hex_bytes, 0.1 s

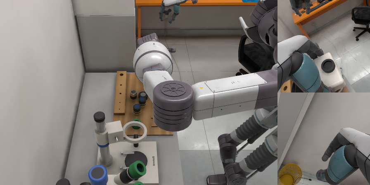R 163 839 1470, -18 98 3, -97 -18 16, 15, tips 22 33 154, 23 83 155, 9 55 93. L 117 887 1070, 18 98 -3, -12 -1 -99, 93, tips 23 -2 154, 33 -116 155, 8 -116 154. Base. Camera 1893, 0 70 71, 100 0 0

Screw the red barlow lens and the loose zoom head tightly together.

800800800800800800DFC8008008008008008008008008008078017FB83F80A6C5575800800800800800800800800800800800800
